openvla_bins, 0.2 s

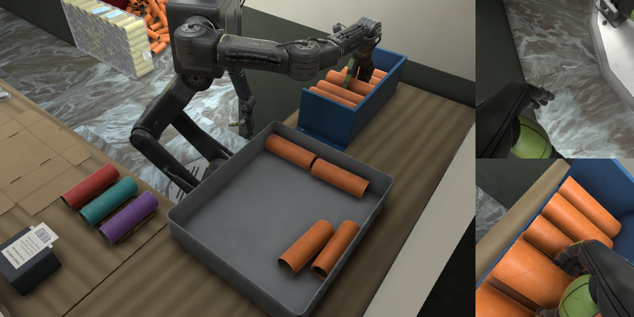R 393 -258 1308, -26 87 43, 55 -23 80, 63, tips 15 9 124, 21 87 125, 4 86 125, -12 87 122, -27 89 109. L 4 -151 2019, -62 30 73, -74 -52 -42, 96, tips 15 12 123, 21 -106 124, 4 -106 125, -13 -107 122, -28 -104 102. Base. Camera 1685, -1 -70 -71

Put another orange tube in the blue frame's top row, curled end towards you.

128 128 128 128 128 128 179 128 127 128 128 128 128 128 128 129 128 128 128 128 128 128 128 128 128 128 128 128 255 128 128 128 128 128 128 128 128 128 128 128 128 128 128 128 128 128 128
